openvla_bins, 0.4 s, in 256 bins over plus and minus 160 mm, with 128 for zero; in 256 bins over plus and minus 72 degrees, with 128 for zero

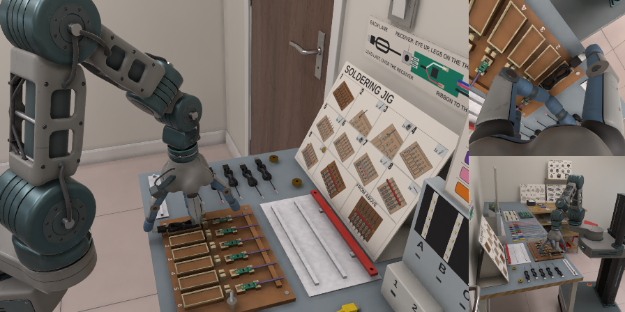R -92 131 936, 6 84 55, -28 -51 81, 0, tips 0 -8 127, 98 0 156, 0 9 128, -98 0 155. Base. Camera 1459, -2 -85 -53

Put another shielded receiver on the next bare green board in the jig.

173 164 70 127 125 131 0 128 128 128 128 128 128 128 128 128 128 128 128 128 128 128
